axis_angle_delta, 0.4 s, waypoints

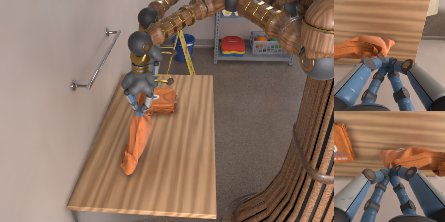R 652 -135 336, 8 4 -100, 72 69 8, 3, tips 0 -10 180, 14 0 180, 0 12 180, -10 0 181. L 656 89 337, 8 -3 -100, -69 72 -8, 2, tips 0 8 181, 10 -1 179, 1 -13 177, -6 -3 182. Base. Camera 471 1145 1080, 6 -82 -57, -100 -6 -3

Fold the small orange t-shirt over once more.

right position: -3.4 0.1 -1.9; rotation: -0.04 1.00 0.02 1.7; gripper: 0.0; thumb: 0.0 2.8 -1.9; index: -3.7 0.0 -2.7; middle: 0.0 -3.6 -2.7; ring: 3.9 0.0 -3.0
left position: -3.5 0.1 -1.9; rotation: 0.02 0.99 0.10 1.6; gripper: 0.0; thumb: 0.0 -2.8 -2.0; index: -3.5 0.0 -2.6; middle: -0.2 3.1 -2.2; ring: 4.3 0.3 -3.0
base: 0.0 0.0 0.0
